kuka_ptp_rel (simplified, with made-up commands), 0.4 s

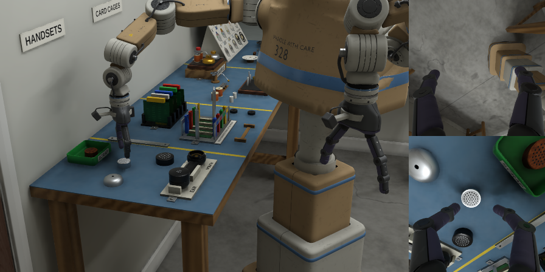R joints 92 30 -120 62 -64 14 -131, 474 -351 53, 0 0 -100, -23 -97 0, 57, tips 0 -37 146, 0 36 146. L joints -31 134 27 103 -69 32 -138, 361 435 266, 0 0 -100, 0 -100 0, 126, tips 0 75 146, 0 -74 147. Torso joints 628. Base. Camera 1124 1047 754, -52 -76 -40, -82 57 -2

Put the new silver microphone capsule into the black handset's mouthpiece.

R: PTP_REL {A1 -3.63, A2 -2.83, A3 -0.90, A4 -5.16, A5 2.63, A6 0.67, A7 -0.68}
R: GRIP(44.7)
R: SET_thumb({thumb_x 0.0, thumb_y 9.2, thumb_z 0.0})
R: SET_index({index_x 0.0, index_y -9.3, index_z 0.0})
